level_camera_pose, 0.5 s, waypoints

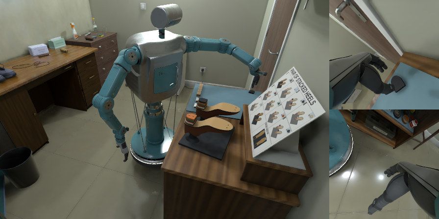R -313 1051 996, -42 86 30, 57 50 -65, 96, tips 15 -12 123, 21 106 124, 4 106 125. L 716 661 1365, 1 100 1, -60 1 -80, 50, tips 15 -14 125, 24 -79 126, 7 -79 125. Base. Camera 1476, 0 55 83, 100 -1 0
R422763499458586530557550435096t500500500i500500500m500500500 L679665591501600501440501420050t500500500i500500500m500500500 B500500500

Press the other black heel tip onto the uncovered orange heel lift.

R422762499459586530558550435096 L679675590500600500440501420051
